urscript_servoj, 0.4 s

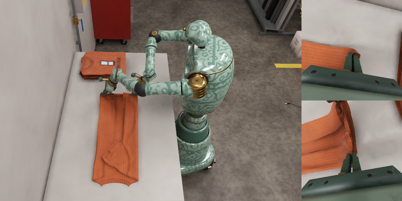R joints 89 6 -113 100 -158 80 78, 460 49 86, 49 14 -86, 19 -98 -5, 6. L joints 86 8 -106 55 80 -71 -87, 664 97 85, 47 13 -87, 19 -98 -4, 3. Torso joints 350. Base. Camera 187 1401 1563, 7 -66 -75, -99 -16 5
servoj([1.5547, 0.0976, -1.9745, 1.7516, -2.7584, 1.4000, 1.3677]) # right
rq_move(240) # right
servoj([1.4991, 0.1319, -1.8493, 0.9679, 1.3955, -1.2359, -1.5267]) # left
rq_move(247) # left
set_torso([0.350])
set_base([0.000, 0.000, 0.0000])

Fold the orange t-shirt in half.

servoj([1.6785, 0.0289, -1.9778, 1.7759, -2.6607, 1.4222, 1.4081]) # right
servoj([1.5918, 0.2297, -1.8648, 1.1307, 1.4426, -1.2916, -1.4768]) # left
rq_move(253) # left
